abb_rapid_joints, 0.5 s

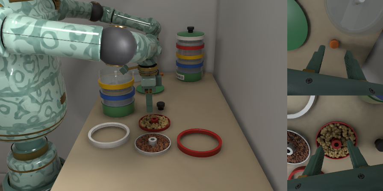R joints 88 4 -103 83 -124 91 -126, 444 34 897, 1 0 -100, 0 100 0, 48. L joints 72 67 -82 75 110 -89 35, 473 508 884, -1 1 -100, 0 100 1, 42. Torso joints 352. Base. Camera 432 -853 1324, -1 92 -40, 100 -1 -4
T_ROB_R: MoveAbsJ [87.9,4.2,-102.7,83.1,-124.3,90.6,-125.8], vmax, fine, tool0;
T_ROB_R: g_MoveTo 48.2;
T_ROB_L: MoveAbsJ [72.5,67.0,-82.3,75.3,110.1,-88.6,34.5], vmax, fine, tool0;
T_ROB_L: g_MoveTo 42.0;
Set_torso [351.8];
Set_base [0.0,0.0,0.0];

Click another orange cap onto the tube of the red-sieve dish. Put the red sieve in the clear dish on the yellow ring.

T_ROB_R: MoveAbsJ [83.1,1.9,-104.6,74.4,-124.6,85.9,-129.1], vmax, fine, tool0;
T_ROB_L: MoveAbsJ [67.8,63.3,-82.3,69.9,107.1,-82.2,30.5], vmax, fine, tool0;
